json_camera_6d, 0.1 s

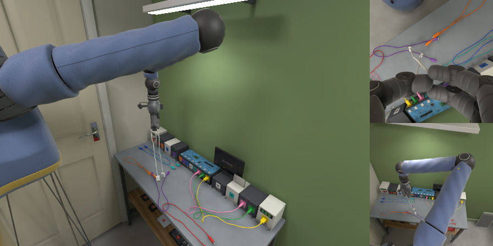R -172 34 1063, -1 91 41, -10 -41 91, 0, tips 0 -9 159, 15 4 160, -15 5 160. Base. Camera 814, 1 -91 -41
{"arm": {"position": [-0.172, 0.034, 1.063], "rotation": [-0.995, 0.027, -0.094, -0.097, -0.411, 0.906], "gripper": 0.000, "thumb": [0.000, -0.009, 0.159], "index": [0.015, 0.004, 0.160], "middle": [-0.015, 0.005, 0.160]}, "base": [0.000, 0.000, 0.000]}

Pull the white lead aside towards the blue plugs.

{"arm": {"position": [-0.172, 0.033, 1.063], "rotation": [-0.995, 0.027, -0.094, -0.097, -0.411, 0.907], "gripper": 0.000, "thumb": [0.000, -0.003, 0.155], "index": [0.015, 0.000, 0.157], "middle": [-0.015, -0.001, 0.157]}, "base": [0.000, 0.000, -0.001]}
